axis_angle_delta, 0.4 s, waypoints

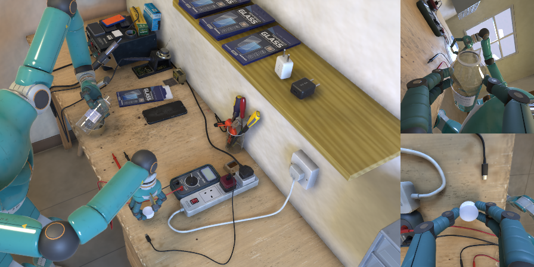R 532 70 36, 0 1 -100, -73 -68 -1, 26, tips 0 -21 145, 12 22 147, -12 23 147. L 247 357 129, 59 -81 -3, -36 -30 88, 49, tips 0 34 145, 12 -31 146, -12 -34 146. Camera 846 -644 1178, -15 68 -72, 97 25 3

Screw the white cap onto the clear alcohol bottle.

right position: -1.3 -0.8 8.6; gripper: 1.1; thumb: 0.0 1.6 -0.6; index: 0.0 -1.3 -0.5; middle: 0.0 -1.4 -0.5
left position: 9.2 -3.5 1.7; rotation: 0.79 -0.61 0.00 14.0; gripper: 3.5; thumb: 0.0 -1.6 -0.3; index: 0.0 1.1 -0.2; middle: 0.0 1.3 -0.2
